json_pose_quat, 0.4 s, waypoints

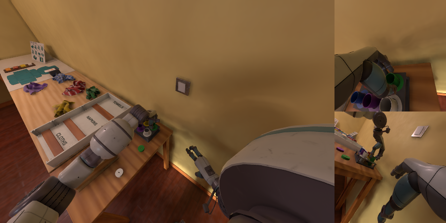R 279 -308 73, 57 -10 -82, 80 -14 58, 119, tips 21 -14 152, 30 130 154, 6 130 154. L 643 -228 92, 0 -2 -100, -77 64 -1, 41, tips 21 -27 153, 34 -89 154, 9 -89 155. Camera 135 -43 742, 61 -37 -70, -52 -85 0
{"right": {"position": [0.279, -0.308, 0.073], "rotation": [0.231, 0.730, 0.613, 0.196], "gripper": 0.119, "thumb": [0.021, -0.014, 0.152], "index": [0.030, 0.130, 0.154], "middle": [0.006, 0.130, 0.154]}, "left": {"position": [0.643, -0.228, 0.092], "rotation": [0.003, 0.422, -0.906, 0.007], "gripper": 0.041, "thumb": [0.021, -0.027, 0.153], "index": [0.034, -0.089, 0.154], "middle": [0.009, -0.089, 0.155]}}

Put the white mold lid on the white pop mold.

{"right": {"middle": [0.006, 0.130, 0.155]}, "left": {"position": [0.623, -0.190, 0.139], "rotation": [0.005, 0.457, -0.889, 0.004], "gripper": 0.057, "thumb": [0.021, -0.019, 0.153], "index": [0.034, -0.097, 0.154], "middle": [0.009, -0.097, 0.155]}}
